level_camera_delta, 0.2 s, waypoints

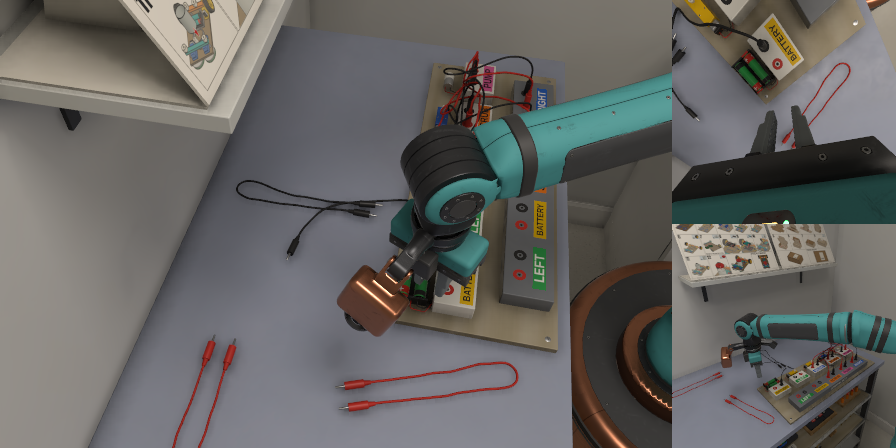R 131 708 471, 5 100 7, 79 0 -61, 22. Camera 852, 0 78 63, 100 0 0

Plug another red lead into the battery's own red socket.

R476510470472534530500
